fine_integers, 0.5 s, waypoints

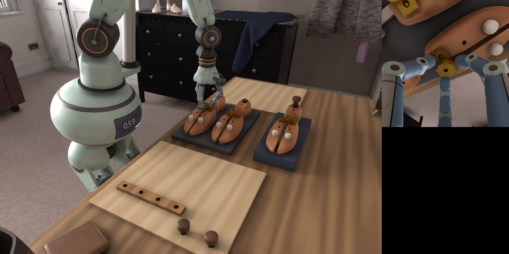R 283 191 91, 0 0 -100, -85 -52 0, 36, tips 0 -25 146, 23 13 147, -23 13 147. Base. Camera 701 -684 538, -42 76 -49, 88 48 0
28272,19052,9080,-27413,15339,42,3561,0,-2537,14607,2269,1253,14664,-2280,1275,14685,0,0,0

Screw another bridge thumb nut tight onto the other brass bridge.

28300,19081,9078,-27510,15159,41,2790,0,-2187,14657,1776,1027,14516,-1777,998,14538,0,9,0
